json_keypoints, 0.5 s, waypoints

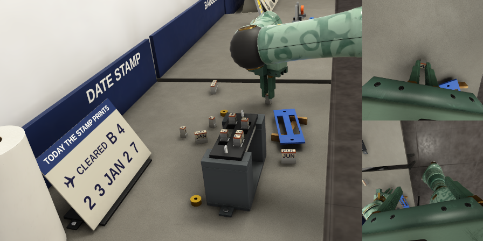R 388 -181 363, 0 -1 -100, -71 -71 1, 110. L 510 155 36, 0 0 -100, -98 -19 0, 13. Base. Camera -256 892 535, 78 -42 -47, -54 -83 -14
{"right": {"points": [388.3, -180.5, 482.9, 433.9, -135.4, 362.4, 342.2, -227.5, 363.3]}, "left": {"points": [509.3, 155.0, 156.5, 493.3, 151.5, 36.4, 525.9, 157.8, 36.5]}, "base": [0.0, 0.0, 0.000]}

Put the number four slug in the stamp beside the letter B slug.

{"right": {"points": [387.8, -180.2, 483.1, 433.5, -135.0, 362.7, 341.8, -227.1, 363.5]}, "left": {"points": [419.6, 295.5, 249.6, 406.7, 289.8, 129.7, 432.2, 299.4, 129.5]}, "base": [0.1, 0.0, 0.000]}
